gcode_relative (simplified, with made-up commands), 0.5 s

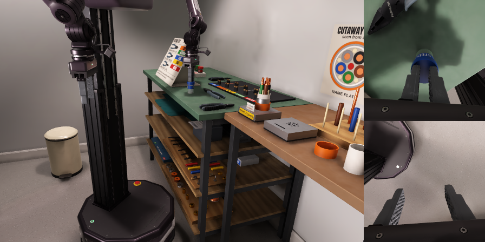R 139 -312 967, 0 0 -100, 49 -87 0, 58. L 204 334 925, 0 1 -100, 3 -100 -1, 12. Base. Camera 775 -878 1187, -43 83 -35, 89 46 2

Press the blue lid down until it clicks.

T1 G91 G1 X1.4 Y1.5 Z0.2
T2 G91 G1 X1.9 Y0.6 Z18.4
